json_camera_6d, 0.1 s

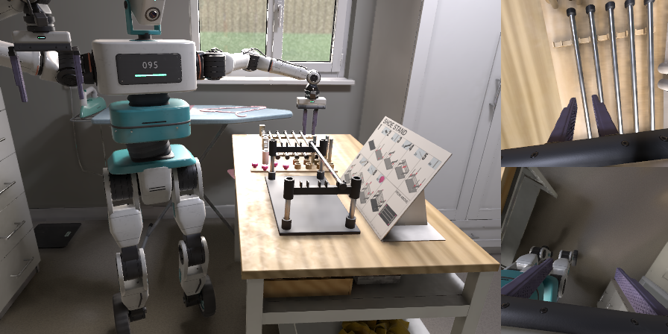R -541 -195 990, -2 93 36, -93 12 -36, 128. L 278 -165 1726, -2 93 36, -100 -1 -5, 31. Base. Camera 553, 2 -93 -36
{"right": {"position": [-0.541, -0.195, 0.990], "rotation": [0.378, 0.342, -0.860, -0.926, 0.124, -0.357], "gripper": 0.128}, "left": {"position": [0.278, -0.165, 1.726], "rotation": [0.045, 0.356, -0.933, -0.999, -0.006, -0.050], "gripper": 0.031}, "base": [0.000, 0.000, 0.000]}

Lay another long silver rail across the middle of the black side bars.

{"right": {"position": [-0.541, -0.195, 0.989], "rotation": [0.378, 0.342, -0.860, -0.926, 0.123, -0.357], "gripper": 0.128}, "left": {"position": [0.279, -0.165, 1.734], "rotation": [0.038, 0.363, -0.931, -0.999, -0.005, -0.043], "gripper": 0.031}, "base": [0.000, 0.000, 0.000]}
